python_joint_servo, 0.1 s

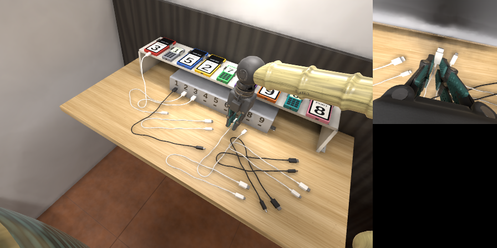R joints 103 53 63 105 93 72 -102, 729 -295 848, 0 0 -100, -48 -87 0, 15. Torso joints 614. Camera 145 -172 1427, 68 7 -73, 16 -98 6
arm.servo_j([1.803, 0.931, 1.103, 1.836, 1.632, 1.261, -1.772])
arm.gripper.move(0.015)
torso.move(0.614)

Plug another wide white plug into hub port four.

arm.servo_j([1.846, 0.902, 1.142, 1.842, 1.680, 1.320, -1.763])
arm.gripper.move(0.000)
